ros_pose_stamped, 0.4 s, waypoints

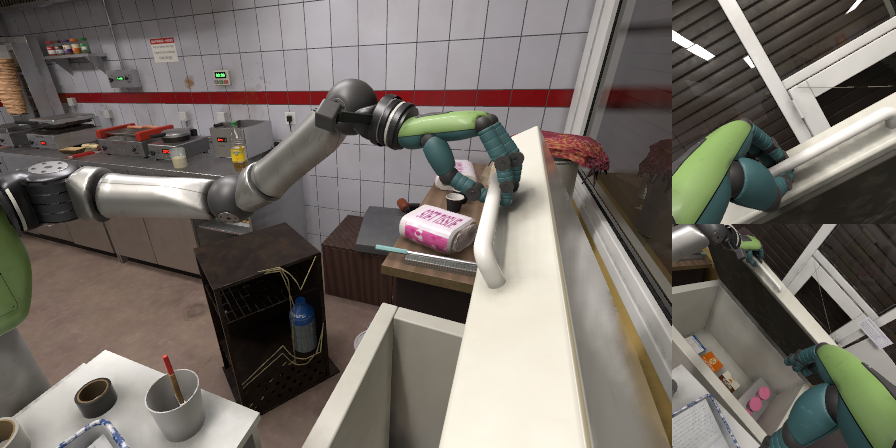R 464 0 1469, 0 0 -100, 88 47 0, 96, tips 15 -12 123, 21 106 124, 4 106 125, -13 107 122, -28 104 102. L 812 443 1309, 62 -8 -78, -78 -15 -61, 0, tips 15 -44 120, 19 -56 125, 4 -50 123, -12 -52 120, -28 -60 110. Camera 891 57 1459, -56 70 -44, 79 61 -4
right_pose: {position: {x: 0.4644, y: 0.0004, z: 1.4693}, orientation: {x: -0.515, y: -0.857, z: 0.000, w: 0.001}}
right_gripper: {position: 0.0960}
right_thumb: {thumb_x: 0.0149, thumb_y: -0.0120, thumb_z: 0.1231}
right_index: {index_x: 0.0211, index_y: 0.1056, index_z: 0.1242}
right_middle: {middle_x: 0.0039, middle_y: 0.1063, middle_z: 0.1253}
right_ring: {ring_x: -0.0126, ring_y: 0.1067, ring_z: 0.1216}
right_little: {little_x: -0.0282, little_y: 0.1043, little_z: 0.1022}
left_pose: {position: {x: 0.8125, y: 0.4428, z: 1.3085}, orientation: {x: -0.705, y: 0.626, z: -0.275, w: 0.187}}
left_gripper: {position: 0.0000}
left_thumb: {thumb_x: 0.0152, thumb_y: -0.0444, thumb_z: 0.1204}
left_index: {index_x: 0.0188, index_y: -0.0558, index_z: 0.1249}
left_middle: {middle_x: 0.0044, middle_y: -0.0504, middle_z: 0.1227}
left_ring: {ring_x: -0.0120, ring_y: -0.0516, ring_z: 0.1203}
left_little: {little_x: -0.0277, little_y: -0.0599, little_z: 0.1096}

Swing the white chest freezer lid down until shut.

right_pose: {position: {x: 0.4618, y: -0.0001, z: 1.4702}, orientation: {x: -0.515, y: -0.857, z: 0.000, w: 0.001}}
left_pose: {position: {x: 0.7490, y: 0.4317, z: 1.2700}, orientation: {x: -0.708, y: 0.621, z: -0.280, w: 0.184}}
left_thumb: {thumb_x: 0.0188, thumb_y: -0.0684, thumb_z: 0.1076}
left_index: {index_x: 0.0192, index_y: -0.0322, index_z: 0.1140}
left_middle: {middle_x: 0.0042, middle_y: -0.0448, middle_z: 0.1209}
left_ring: {ring_x: -0.0117, ring_y: -0.0502, ring_z: 0.1196}
left_little: {little_x: -0.0266, little_y: -0.0529, little_z: 0.1077}
